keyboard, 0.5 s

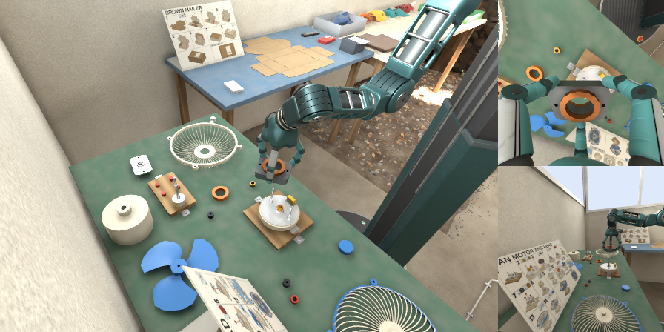R 100 526 555, 0 100 1, 66 1 -75, 83, tips 0 -48 152, 40 23 152, -49 28 153. Base. Camera 1479, 3 69 72, 100 -5 0

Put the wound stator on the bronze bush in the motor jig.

> d21 f22 s31 e20 x15
